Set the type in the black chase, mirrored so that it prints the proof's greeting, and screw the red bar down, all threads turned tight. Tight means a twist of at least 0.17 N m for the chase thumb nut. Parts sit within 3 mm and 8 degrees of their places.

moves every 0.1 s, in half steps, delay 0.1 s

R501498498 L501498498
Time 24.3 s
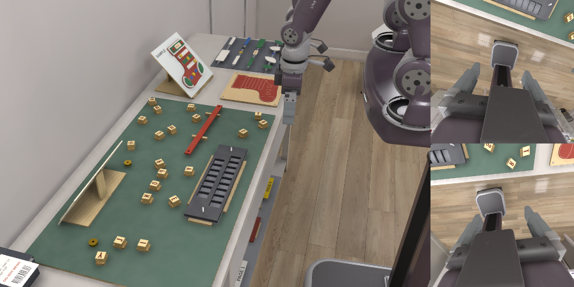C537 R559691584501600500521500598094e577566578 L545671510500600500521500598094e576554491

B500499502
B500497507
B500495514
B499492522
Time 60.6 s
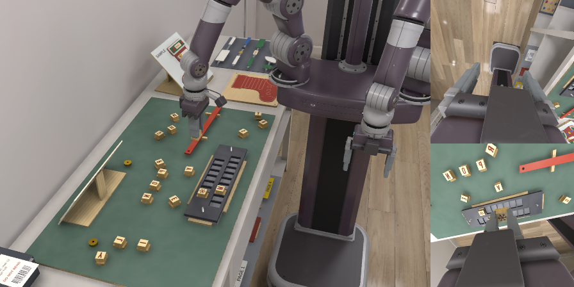C537 R486705532499600500540500591023e519589553 L598705487501600500405501531094e620588516

R607500437500520497500
R610500436498520496500
R607498437497518498500
R607498437497520498500
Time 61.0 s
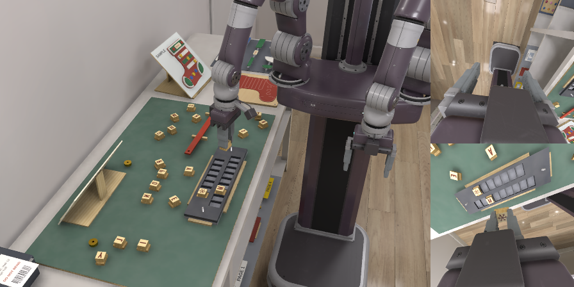C537 R505705520499600501552500586023e528588547 L598705487501600500405501531094e620588516

R603500439498520499500
R593500444498518499500
R576498456498516496500
R555498470498512496500
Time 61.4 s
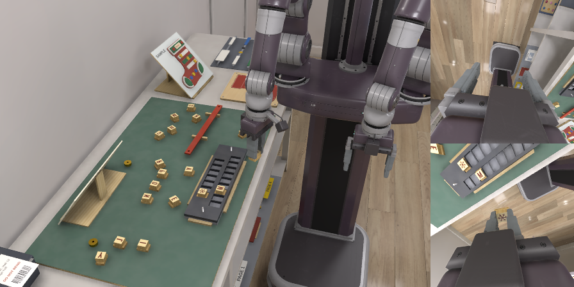C537 R525705508498600501563500578023e539587541 L598705487500600500405501531094e620588516

R532500482
R515500494498504499500
hold
R503498500498500499500
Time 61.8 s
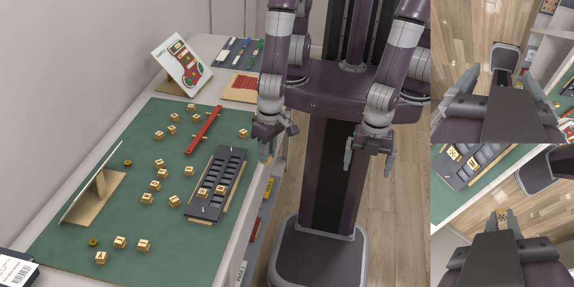C537 R531705504499600501567500574023e543588538 L598705487500600500405500531094e620588516

hold
hold
hold
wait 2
L502498504
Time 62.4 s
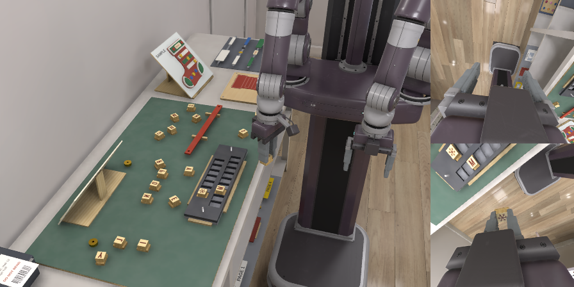C537 R531705504500600500567500574023e543588538 L598705487500600500405500531094e620588516

hold
L503498502
hold
hold
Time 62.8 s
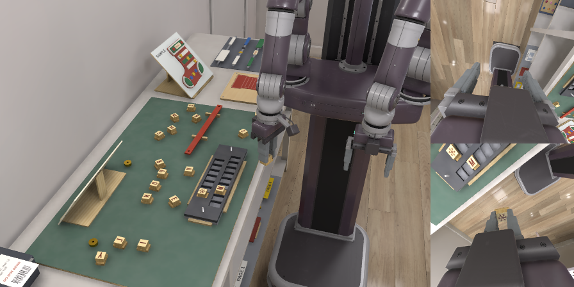C537 R531705504500600500567500574023e543588538 L598705487500600500405500531094e620588516

hold
B501502494
B504505484
B507508472
B509511462
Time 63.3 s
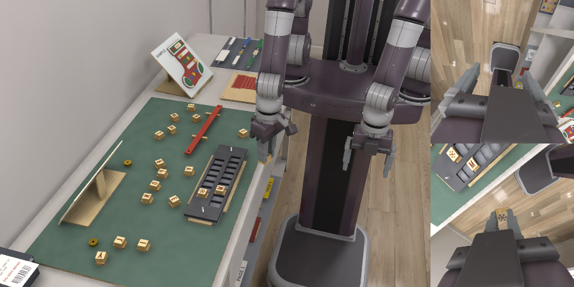C537 R530705505500600500568500573023e542588539 L597705487500600500406501533094e619588515

L501500498502500501500 B511514452
B514517443
B516519435
B517520430
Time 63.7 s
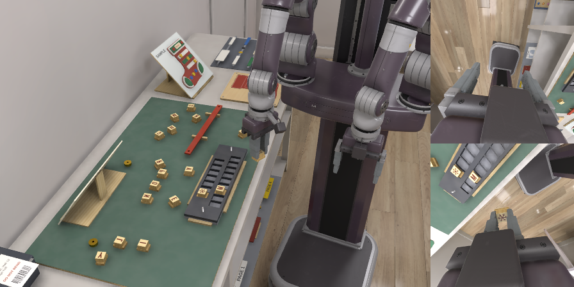C537 R524705510500600500579500561023e542588542 L587705481500600500412500548094e613588504

B518521425
B519522423
B519522421
B519521423
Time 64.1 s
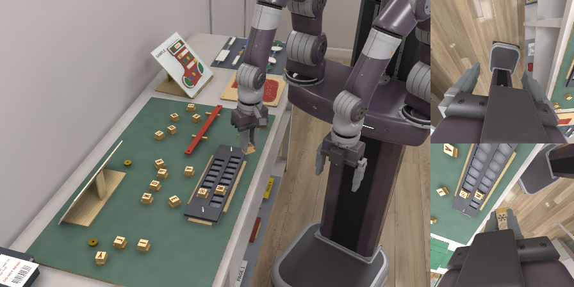C537 R518705518500600500590500544023e542588545 L574705477500600500424500565094e605588495

B518521426
B517521429
B516519435
B514516444
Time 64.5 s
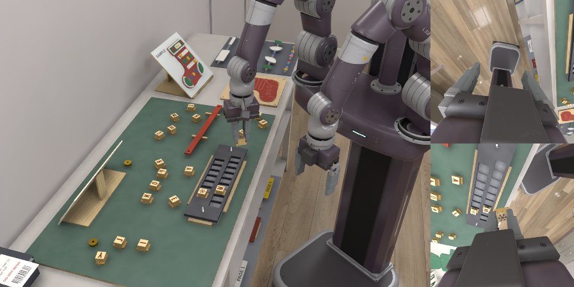C537 R513705529500600500598500520023e543588550 L557705476500600500442500582094e590588485

B511513453
B509511462
B506508472
B503505484
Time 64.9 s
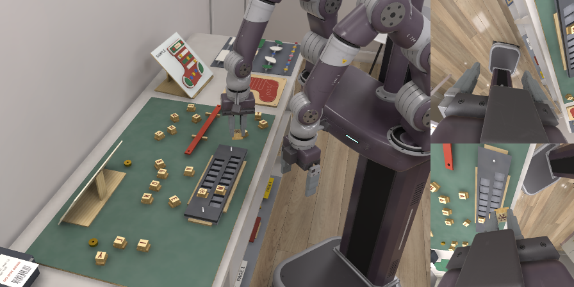C537 R511705535500600500600500508023e544588552 L548705477500600500453500588094e584588482

B502502493
B503502492
B505504482
B509507469
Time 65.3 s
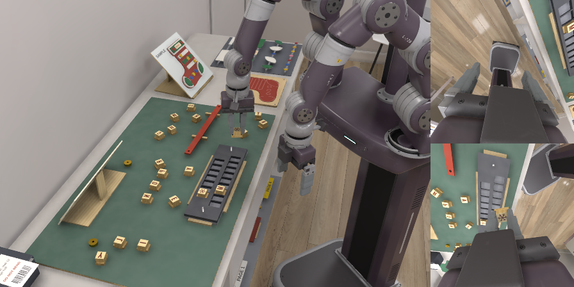C537 R511705537500600500600500504023e544588553 L546705477500600500456500590094e582588482

B513510458
B516512447
B518514439
B520515433
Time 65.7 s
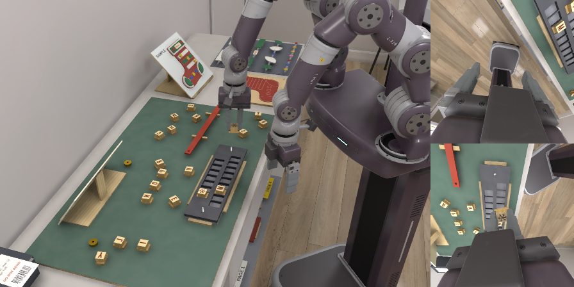C537 R509705544500600500600500492023e544588555 L537705480500600500467500594094e573588480

B522516427
B523517423
B523517422
B523517423
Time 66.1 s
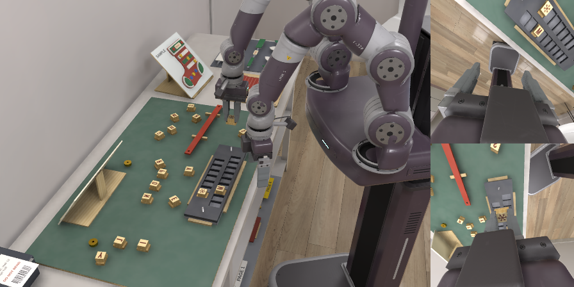C537 R508705555500600500596500471023e544588559 L521705488500600500488500599094e556588480

L503498500 B523517424
B522516428
B520515433
B518513440
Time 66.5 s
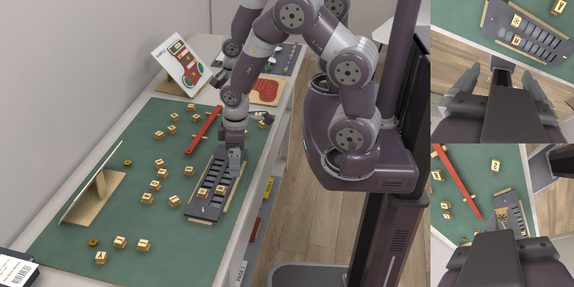C537 R509705568500600500587500450023e545588564 L507705499500600500511500599094e539588483

R504498501 B516512448
B513510458
B509507469
B506504479
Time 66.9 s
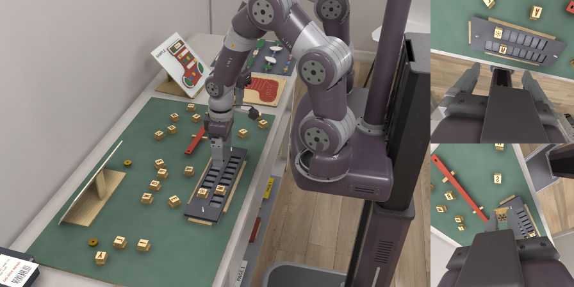C537 R512705577500600500577500437023e547588567 L498705509500600500527500596094e528588488

hold
hold
hold
hold
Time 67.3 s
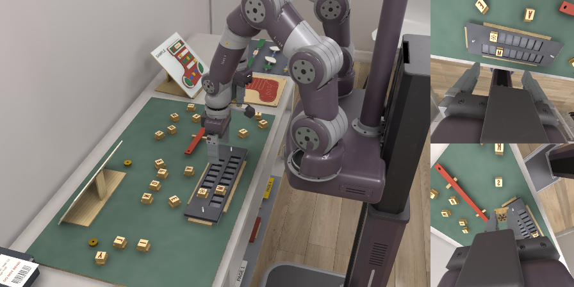C537 R513705579500600500575500434023e548588567 L497705511500600500530500595094e526588490

hold
hold
R501506498e500508500 L501506498e500508500
R503520500e500522500 L503520500e500522500
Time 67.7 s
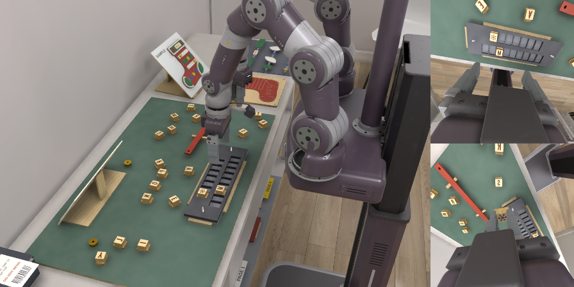C537 R513705579500600500575500434023e547588567 L497705511500600500530500595094e525589490

R503534500e500536500 L503534500e500536500
R501546498e496544502 L501546498e496546502
R501552498e493548502 L501552498e493548505
R501546498e497546500 L501546498e498546503
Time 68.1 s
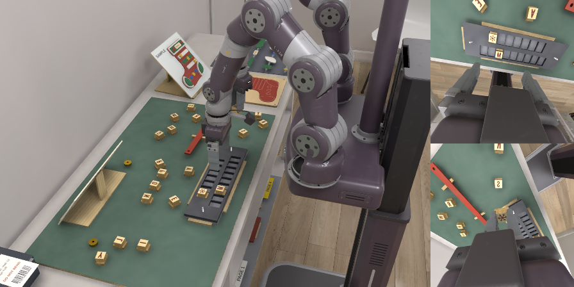C537 R513712579500600500575500434023e547595568 L497712511500600500530500595094e525595490

R503542500e500542500 L503542500e500544500
R504538498e503542500 L504540498e501542498
R501538498e501542498 L502540497e501542498
R501536498e503542500 L501538498e502542497
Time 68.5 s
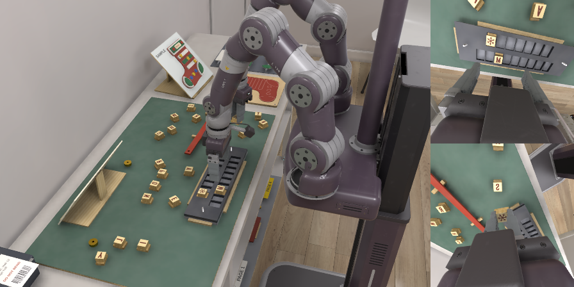C537 R513722579500600500575500434023e546604568 L497722511500600500530500595094e525605490

R501528498e510536497 L500528500e508534493
R501512498
hold
hold
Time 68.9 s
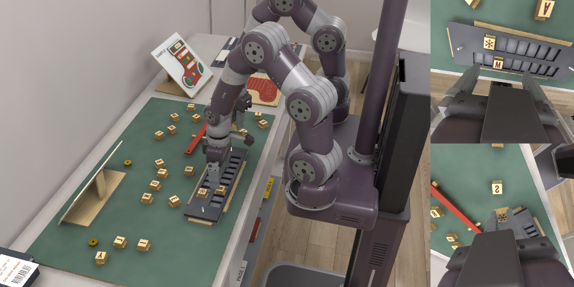C537 R513728579500600500575500434023e548611567 L497728511500600500530500595094e526612489

hold
hold
R499500494500498500500 L497500498500504500460
R497498488500494500500 L489500494500508500460
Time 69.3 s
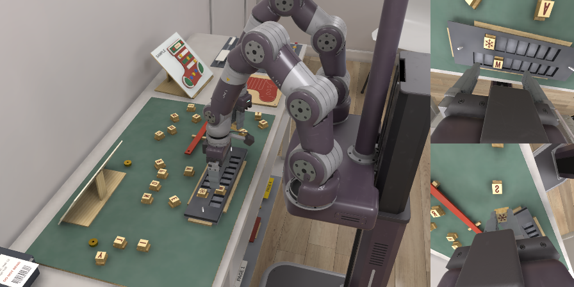C537 R513728579500600500575500434023e547611567 L497728511500600500530500595094e525611490

R488498467500486500500 L467498487500520500460
R475498444500480500500 L444498481502534501500
R464500420500472500500 L417500472502544501500
R455500403499468502500 L398500467499550502500
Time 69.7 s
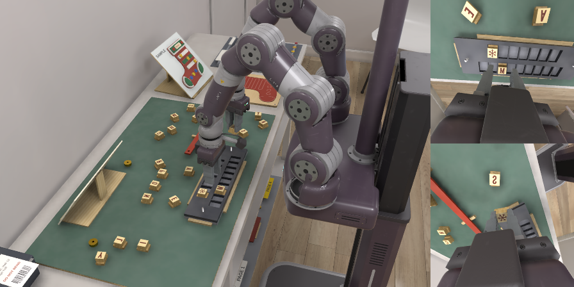C537 R510728572500600500581500441023e546612564 L490728509501600500544499590038e521613488

R455502400499466502500 L397504466499552502500
R459506411499470502500 L407510469500550503500
R471514433497476500500 L433518478500540503500
R482522455497482500500 L456526485500528503500
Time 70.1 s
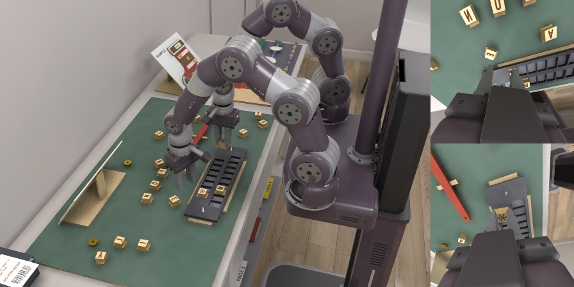C537 R500729553500600501592500462023e540615554 L468729502501600500574499567038e509619486

R492522478 L479526494499514502500
R498518493 L494518498499504502500
R501510498 L502510501
hold
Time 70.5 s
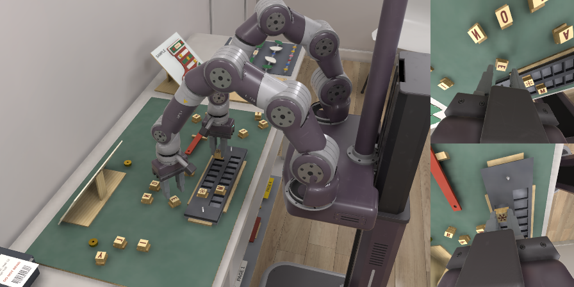C537 R497734547500600500595500469023e536618550 L462735500501600500582499557038e504624485

hold
hold
hold
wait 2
R503498502 L502498501
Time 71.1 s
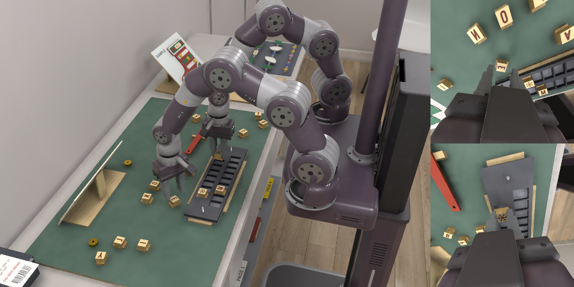C537 R497734546500600500595500469023e535619550 L462735500500600500582500557038e504624486

hold
L502498501
R500500500500498500500
hold
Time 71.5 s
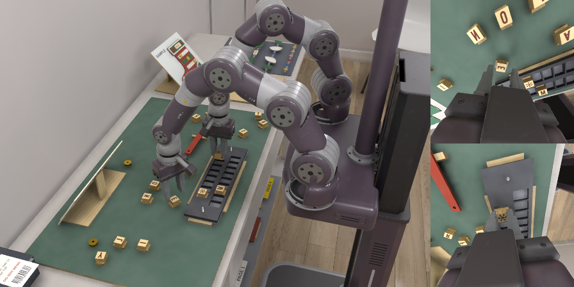C537 R497734547500600500595500469023e535618551 L462735500500600500582500557038e504624486

hold
R503502500 L501504498500502500500
R503510500 L501512498
R500522500 L501524498
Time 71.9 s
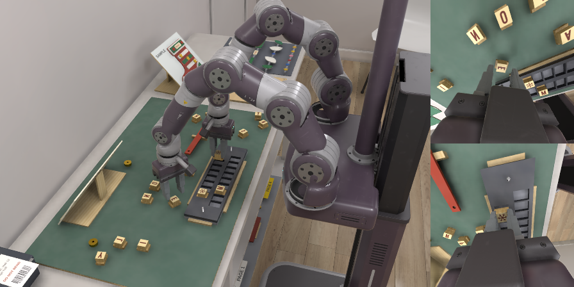C537 R497735547500600500595500470023e535619550 L462736500500600500582500557038e503624486

R500528500 L501532498
R500524500 L501528498
R503514500 L501516498
R503504500
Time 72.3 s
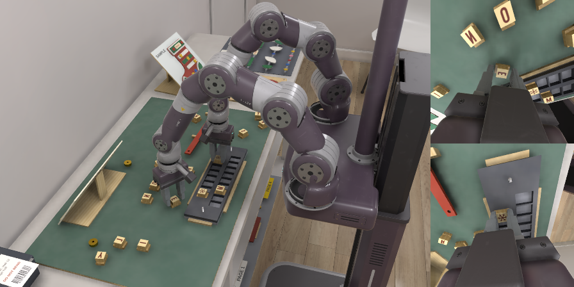C537 R497741547501600500595500470023e532622550 L462742500501600500583499556038e501628487

hold
hold
R502498501
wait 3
R503498500500500500516 L502500501500500500481
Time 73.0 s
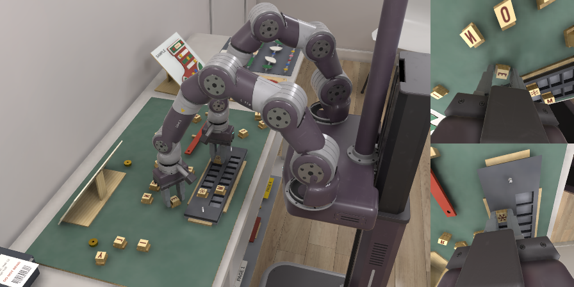C537 R497741547500600500595500470023e532623550 L462743500500600500583500556038e500629487

hold
L503498500
hold
L503496500
R503492500 L502490501
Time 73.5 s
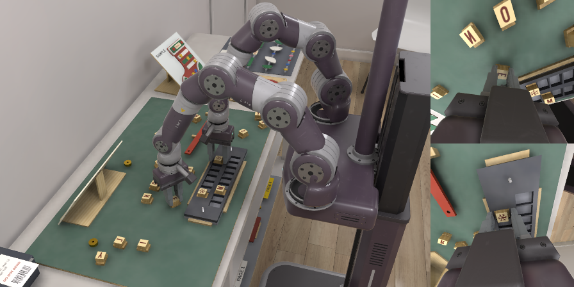C537 R497740547500600500595500470039e532623550 L462743500500600500583500556022e500629487

R502482501 L502478501
R499468504 L503458502500502500500
R493462512499504502500 L509446507500510500500
R478470528499512502500 L521448522502522501500
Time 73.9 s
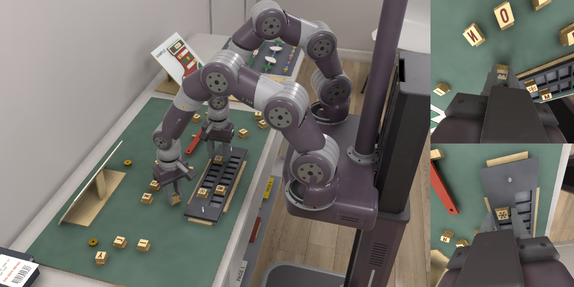C537 R497737547500600500595500470039e534620551 L462738500501600500583500556022e502626486

R459482549499518502500 L538460538500534500500
R438494571499524502500 L553478558500546500500
R422498588500528503500 L568492572500556500500
R417498598500530503500 L579498581500560500500
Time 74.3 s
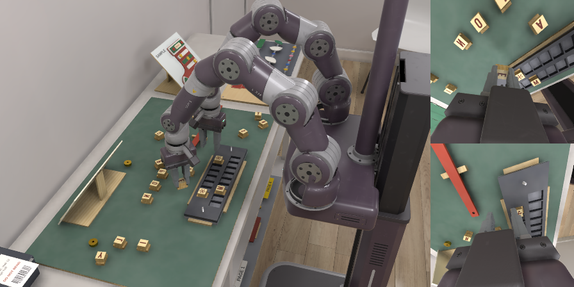C537 R488733557499600498591500458039e532621557 L469730508500600500594500534022e510619489

R415498601499530504500 L580500582500562500500
R415498601501530506500 L574502577501560498500
R417498598501530506500 L563506563501552498500
R423500590501530506500 L545512543501540498500
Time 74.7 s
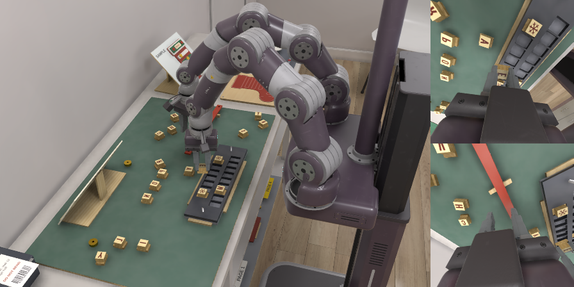C537 R467733581497600498578501437039e521633571 L486730527499600500599501485022e520618500

R434504576502526504500 L527518527501526498500
R453508552502520504500 L514518511501512498500
R471510530502512504500 L506512502
R487510513500506503500
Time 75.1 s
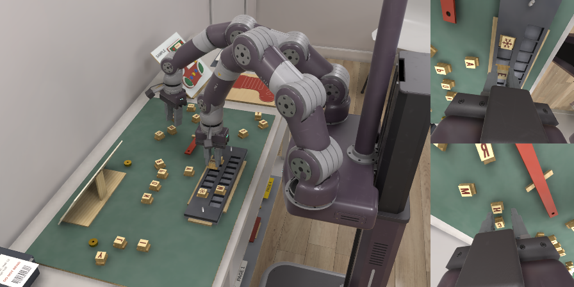C537 R456734595495600498566502425039e516642577 L491733532500600500595500469022e521620503

R496508502502502501500 L501500498
R501504498
R501500498 L501500498
hold
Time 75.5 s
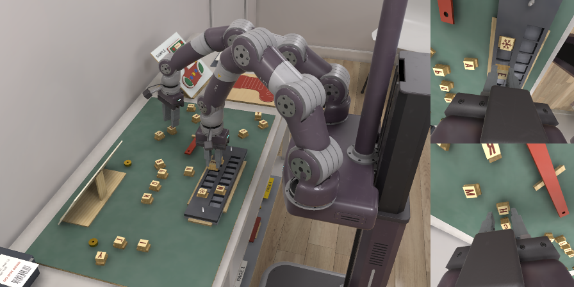C537 R454736597494600499564503424039e515645578 L491734532500600500595500469022e521620503

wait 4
R501498496 L500498497
hold
hold
hold
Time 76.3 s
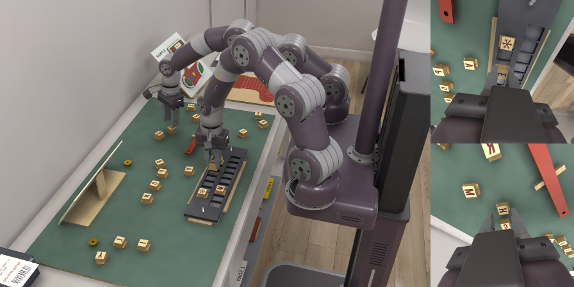C537 R454736596494600499564503424039e515645578 L491734532500600500595500470022e520620503

R502502497 L501502498
R501510496 L501510498
R501522496 L501522498
R500532497 L501528498
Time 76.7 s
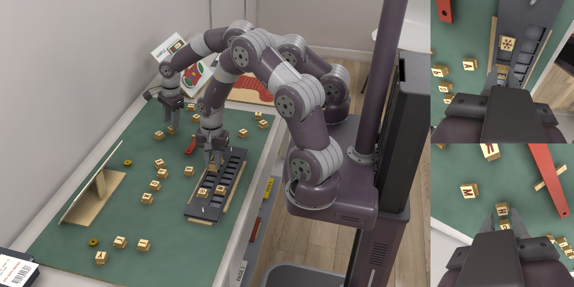C537 R454738596494600499565503424039e515646578 L491736532500600500595500470022e520621503

R501528498 L501524498
R504516498 L501514498
R504504498
L501500498
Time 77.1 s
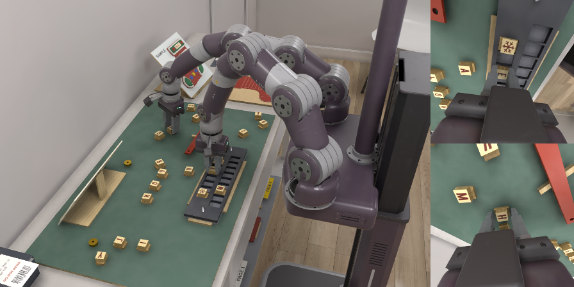C537 R454743596494600499564503424039e514649578 L491740532500600500595500469022e518624505

R501498498
hold
R501498498500500500482 L501500498500502500516
R501498498
hold
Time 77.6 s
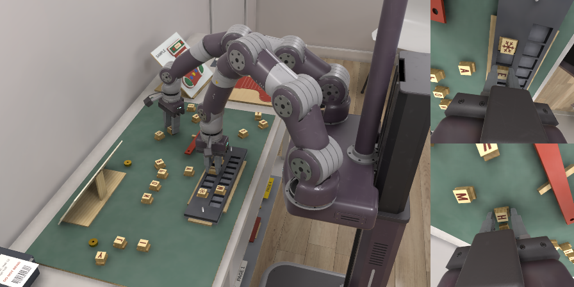C537 R454743596494600499564503424023e514649578 L491740532500600500595500469025e518624505

hold
R501498498500500500497
R501492498 L501492498
R501482498 L501484498
R504462498 L498470496500498500500
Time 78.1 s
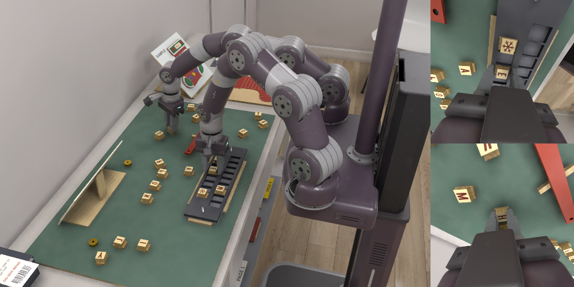C537 R454742596494600499565503424023e514648578 L491739532500600500595500469038e518624505

R508446496 L491462495500494500500
R524444489500494500500 L471468492502482501500
R545452479500488500500 L445482489502470501500
R571470462501482498500 L415492491502458501500
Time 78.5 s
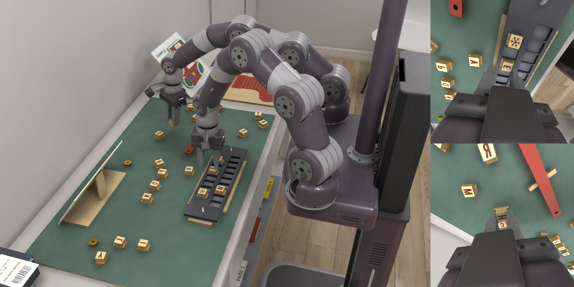C537 R457732594494600499567503426023e517641577 L486733531500600501598500478038e519621502

R592488448500478497500 L396498499500450503500
R605496433500476497500 L385498516500446503500
R607498424500476497500 L387498533500448503500
R606498416498474496500 L397500549500448503500
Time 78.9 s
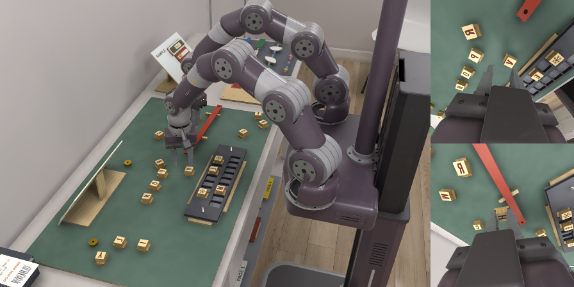C537 R477729582494600498578503437023e527626571 L463733533499600501599501515038e508627502

R598498409498474496500 L415502555500450503500
R593498400500474497500 L437506550502460504500
R585500397500474497500 L463508534502474504500
R574502398498474496500 L482508519500486503500
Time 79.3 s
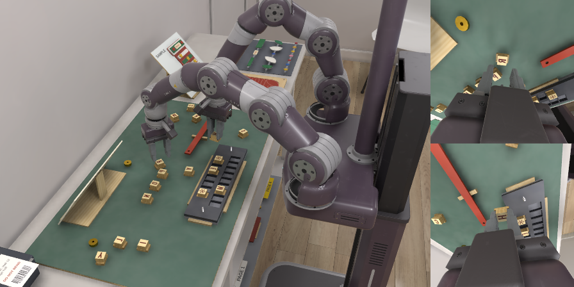C537 R499729560496600498589503455023e541615558 L446734543498600500588502547038e498644508

R562504403498476496500 L495508509
R543510427500482497500 L500506503
R526518452500488497500 L500502500502500501500
R514520473497492498500
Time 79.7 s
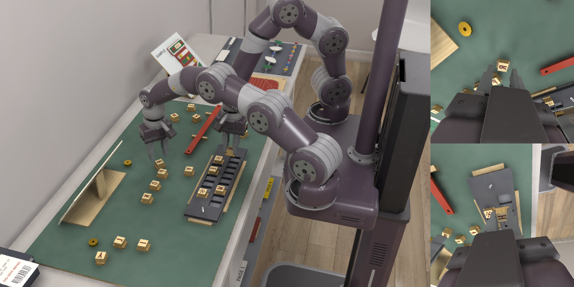C537 R508731545498600498595501467023e544613551 L445735544497600500587503549038e497646509

R506516489
R502508497 L503498500
R501502498
R501500498
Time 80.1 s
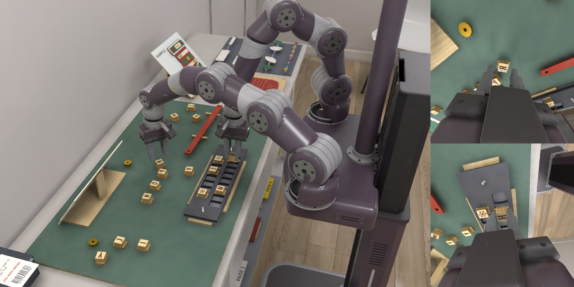C537 R509734543499600497595500470023e542615549 L445735545497600500587503549038e497646509

hold
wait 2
R501502498 L504504498
R501510498 L505512497
R501520498 L504524498
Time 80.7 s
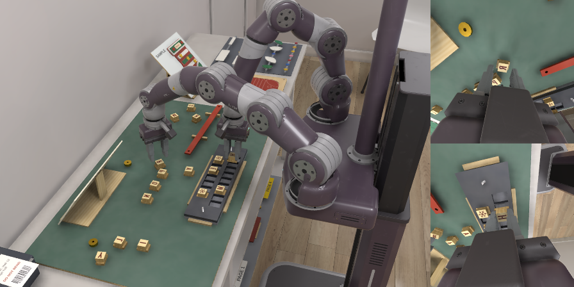C537 R508735543499600496595500470023e542615549 L445736544497600500587503549038e497646509

R501528498 L502532497
R501524498 L501528498
R503514500 L501514498
L503504500
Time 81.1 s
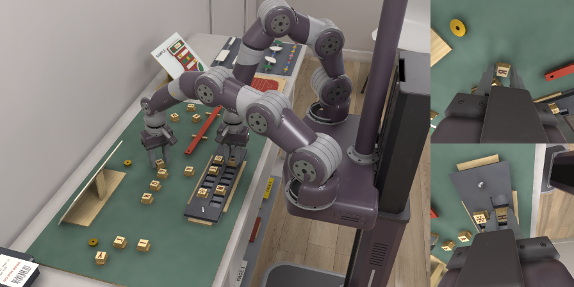C537 R508740542499600496595500470023e538619549 L446742544497600500587503549038e496649510

R503500500
hold
hold
R501500498500500500516 L501498498500500500482
hold
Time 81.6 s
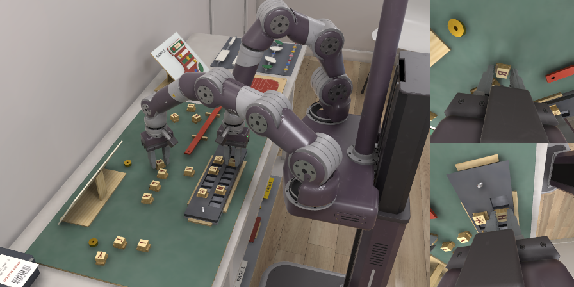C537 R509740543499600496595500470023e538619549 L446743544497600500587503549038e496650510

hold
hold
R502494501 L503494500
R502488501 L503488500500500500497
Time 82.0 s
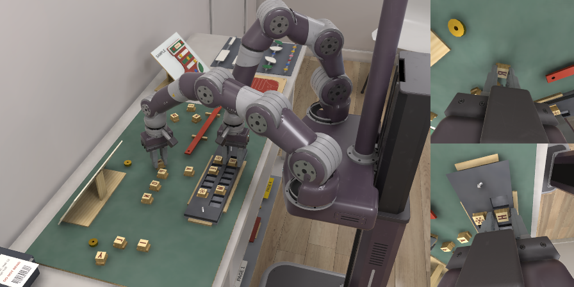C537 R508740543499600496595500470039e538619549 L446742544497600500587503549022e496649510

R502478501 L503474500
R500466503502498501500 L504456498
R496464515503490500500 L516446492500508500500
R485474534501480498500 L535450485500522500500
